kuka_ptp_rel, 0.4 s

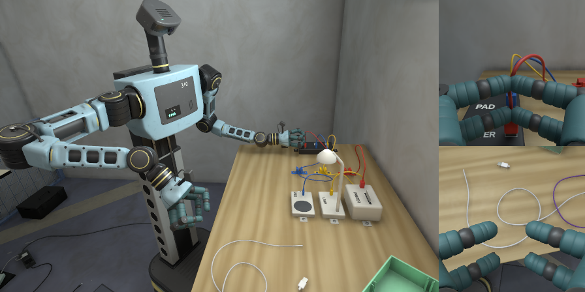R joints 80 91 -95 132 -127 43 -49, 474 -293 169, 65 18 -74, 26 -96 0, 24, tips 19 -20 109, 19 20 109, -19 20 109, -19 -20 109. L joints -29 10 17 105 61 18 47, 446 465 86, 90 44 5, 44 -90 -1, 0, tips 19 4 109, 19 -7 109, -19 -6 109, -19 6 109. Torso joints 735. Base. Camera 860 -629 617, -60 67 -43, 77 62 -11

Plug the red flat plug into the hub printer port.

R: PTP_REL {A1 0.02, A2 -0.04, A3 0.03, A4 -0.01, A5 0.04, A6 0.05, A7 -0.01}
R: GRIP(23.8)
L: PTP_REL {A1 0.29, A2 1.18, A3 -1.16, A4 -1.93, A5 -0.63, A6 1.79, A7 1.49}
L: SET_middle({middle_x 0.0, middle_y 0.5, middle_z -1.5})
